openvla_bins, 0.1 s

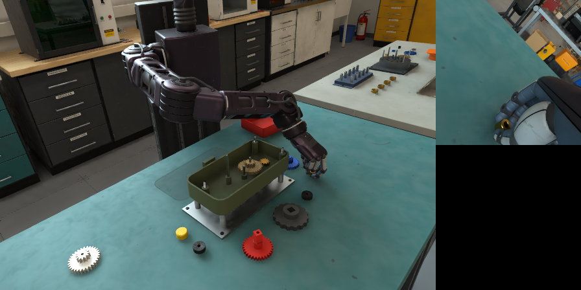R 253 73 835, 6 86 51, 75 30 -59, 6, tips 13 30 104, 21 48 106, 5 49 105, -8 35 47, -18 35 43. Camera 518, -6 -86 -51

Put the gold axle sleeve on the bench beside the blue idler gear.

128 128 128 128 128 128 24 128 126 128 128 130 129 128 130 129 128 127 129 128 127 129
